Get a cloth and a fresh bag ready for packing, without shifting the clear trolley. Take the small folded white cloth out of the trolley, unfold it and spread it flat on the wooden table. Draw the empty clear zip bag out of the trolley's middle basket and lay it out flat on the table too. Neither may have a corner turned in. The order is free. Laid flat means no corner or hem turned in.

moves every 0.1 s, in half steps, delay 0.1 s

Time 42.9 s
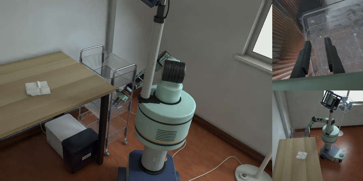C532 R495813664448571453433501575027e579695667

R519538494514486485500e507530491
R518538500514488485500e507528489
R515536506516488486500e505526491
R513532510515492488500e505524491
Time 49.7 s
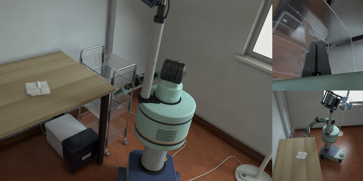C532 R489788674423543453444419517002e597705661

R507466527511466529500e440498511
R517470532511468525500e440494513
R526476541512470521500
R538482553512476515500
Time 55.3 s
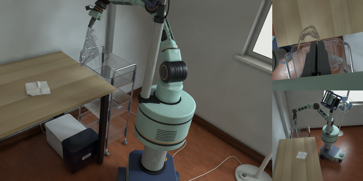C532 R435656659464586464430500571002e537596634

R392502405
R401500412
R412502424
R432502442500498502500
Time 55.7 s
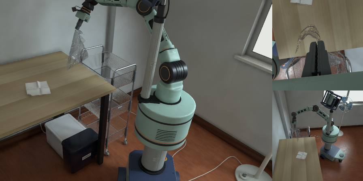C532 R417656644464586463429501571002e524600629

R452500458
R474500479
hold
hold
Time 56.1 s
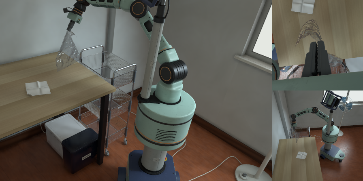C532 R409656637464586463429500570002e519602627

hold
R500500498
hold
hold
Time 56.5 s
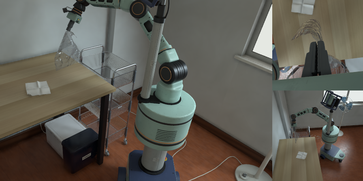C532 R409656637464586463429500570002e519602627

hold
hold
hold
hold
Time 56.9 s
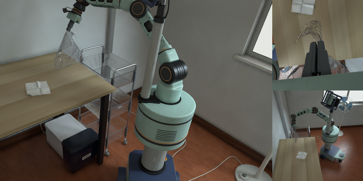C532 R409656637464586463429500570002e519602627

hold
hold
hold
hold
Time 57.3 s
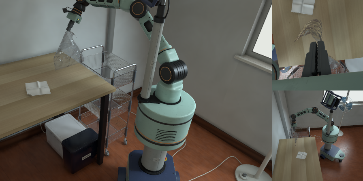C532 R409656637464586463429500570002e519602627

hold
hold
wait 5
R507504493
R516512484
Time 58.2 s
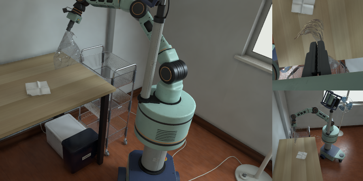C532 R409657637464586463429500570002e519602627

R534526468e540468500
R550540451e555456498
R568554435e565446493
R577562424e568442485
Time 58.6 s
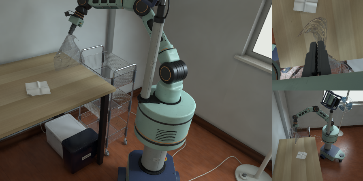C532 R416662631464586463429500570002e527596627

R584568417500500498500e565444479
R586570417e559450478
R586568415e555456476
R588564417e551460476
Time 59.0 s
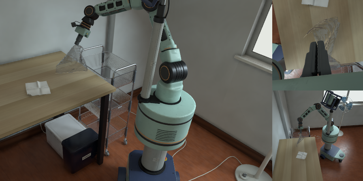C532 R429674617464586463429500570002e537587623

R588558415e547464475
R588554415
R586548415500498500500
R586546415
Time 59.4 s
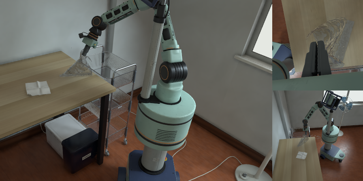C532 R443683603464586463429500570002e544581619

R586544415500496500500
R586542415
R586542417
R586542415
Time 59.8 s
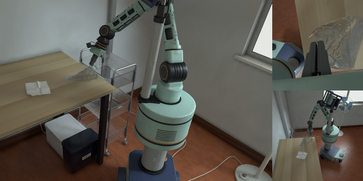C532 R456690589464586463428500569002e550577614

R586544417500498500500
R584546419
R579550426
R570556433500498498500
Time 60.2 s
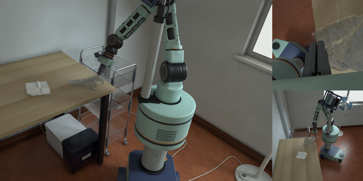C532 R470698575464586463427499568002e552576612

R559566444
R545572455
R534578466
R525580477
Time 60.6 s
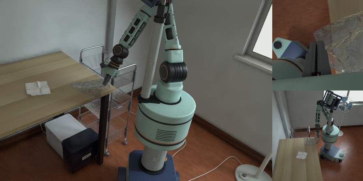C532 R478709567465586463427500568002e546580617

R516582486
R507578495500500500500
R500570502
R495558506
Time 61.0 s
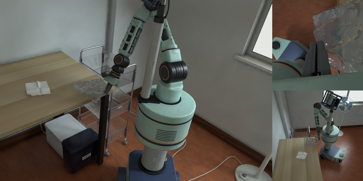C532 R480722565465586462427500568002e534591626

R495542506
R495526506
R496514504
hold
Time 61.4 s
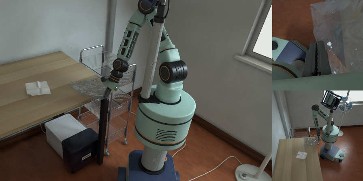C532 R479728566465586462427500568002e530596629

hold
hold
hold
hold
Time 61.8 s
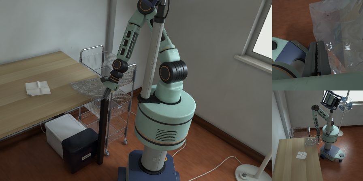C532 R479728566465586463427500568002e529597629

hold
hold
hold
hold
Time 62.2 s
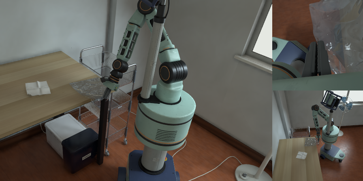C532 R479728566465586463427500568002e529597629

hold
hold
R502498500500498500500
R504498498500496500500
R510498497500492500500
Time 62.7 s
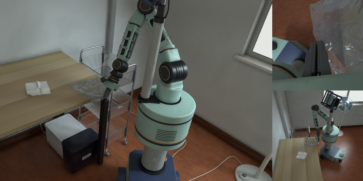C532 R479728566466586462426500568002e530596629

R519500494500486500500
R527500491500478500500
R537500490500470500500
R544500487498466500500
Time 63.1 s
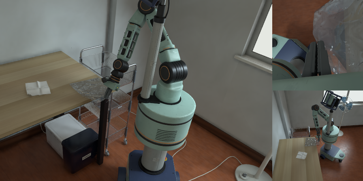C532 R482728565469586460421500561002e531596630

R548500487498462500500
R548500487498462500500
R546500487500464500500
R542502489500470500500
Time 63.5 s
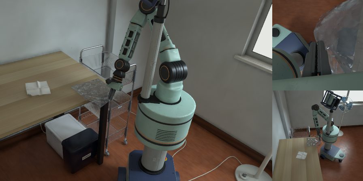C532 R489728563478586453410500543002e532596631

R531502491500476500500
R521500494500484500500
R510500497500490500500
hold
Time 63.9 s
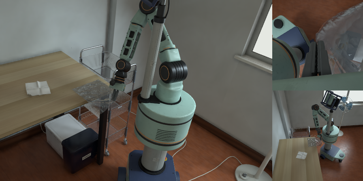C532 R494729562484586451405500531002e533596631

hold
hold
hold
R498498504500502500500
R493498509
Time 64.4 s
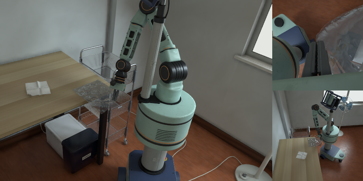C532 R495729562484586451405500530002e532596631

R482498518500506500500
R473498525500510500500
R464498534500514500500
R459498542500514500500
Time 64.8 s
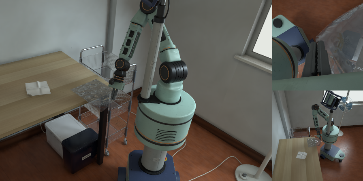C532 R491729565482586451406500534002e534596632

R455498545500516500500
R455496545500516500500
R453496545500516500500
R452498547500516500500e509506511
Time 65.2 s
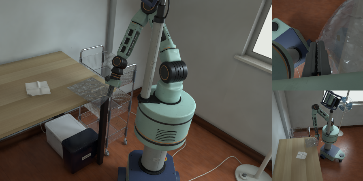C532 R484728573478586453410500543002e536597634

R451498545500516500500e505508511
R449500545502516500500e501508510
R447500542502516500500e495508506
R447502542500516500500e492508503
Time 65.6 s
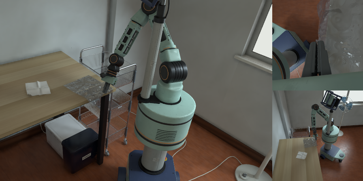C532 R475728581474586456414500551002e536598635

R445500542500516500500e490508501
R445500542500516500500
R445500540500514500500
R447502540500516500500
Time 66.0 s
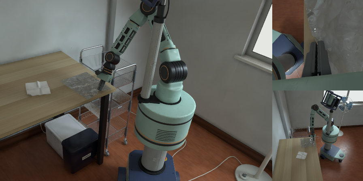C532 R467728588471586458418501558002e534599636

R449500539500514502500
R456500533502514500500
R467500526
R478500518500506500500
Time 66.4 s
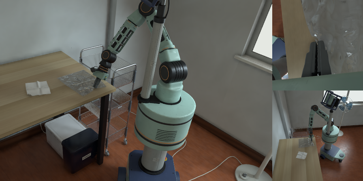C532 R459728593468586460423500564002e532601635

hold
R496500504
hold
hold
hold
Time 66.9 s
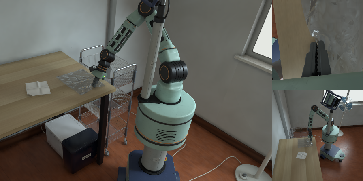C532 R458729595467586460424500565002e532601636

R500498498502502502500
R502498496506502505500
R503498492509504509500
R507500491513504513500
R508500487516504518500
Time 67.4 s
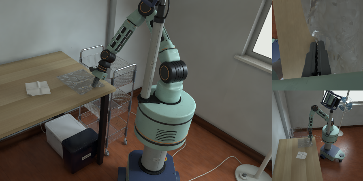C532 R458728594464586464425496566002e532600635

R512498485518504520500
R510498485518506520500
R510498487516506518500
R507498489513504513500
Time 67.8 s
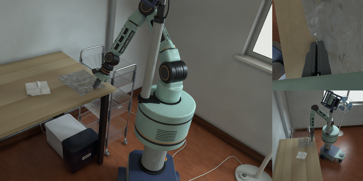C532 R460728592454584473428482567002e532598633

R505498492509502511500
R503498494505502507500
hold
hold
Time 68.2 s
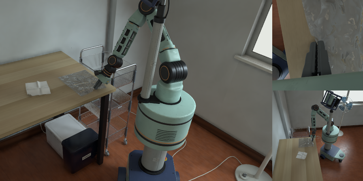C532 R460728591449583478430474567002e532598632

hold
hold
R506494501500500500514
R510490499500500500524
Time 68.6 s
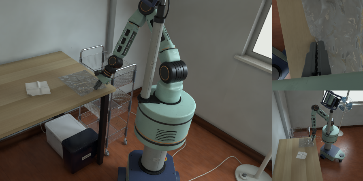C532 R460728591448583478430474567002e532598632

R512484497
R513484495
R508486497
R506490499500500498510
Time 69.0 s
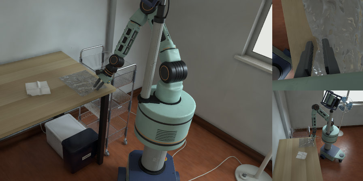C532 R462726590448583478430474567026e534595631

R502488498
R502484496500500500504
R502470496
R504456496500502500507
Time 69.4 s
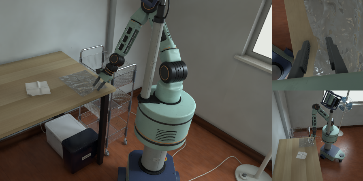C532 R463723590449583478430474567032e536593630

R503436492496506500500
R501422490492512501511
R495408487484522502500
R489400487479528504510
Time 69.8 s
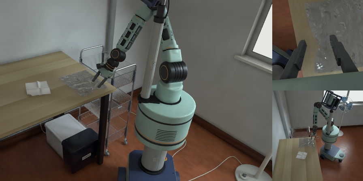C532 R463712589447582478434476572050e544585624

R483394486475532503500
R481390486473534503511
R479388486473536503500
R482390484473538503508
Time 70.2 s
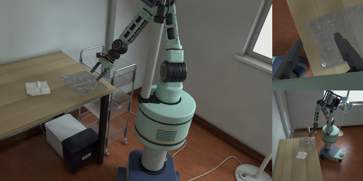C532 R460694586441578478450486585070e557577618

R484398484475534503500
R485410486477530504503
R487432490484522502500
R491452493488516503500
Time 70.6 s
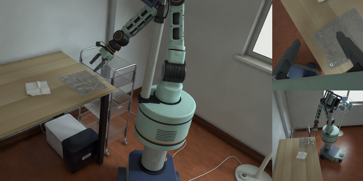C532 R458679584436574479466497594080e566572608

R494474495
hold
R498496500498502500500
R498498500
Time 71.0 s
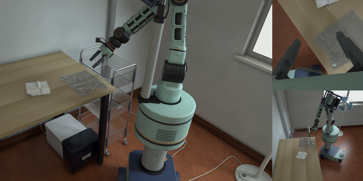C532 R457676584435573480470500595080e568571606

hold
hold
hold
hold
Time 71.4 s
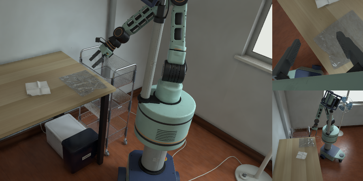C532 R457675584435573480470500595080e568571606

hold
hold
hold
hold
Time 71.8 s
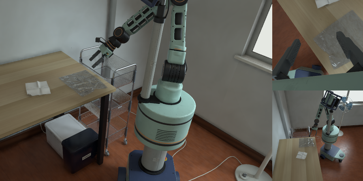C532 R457675584435573480470500595080e568571606

done
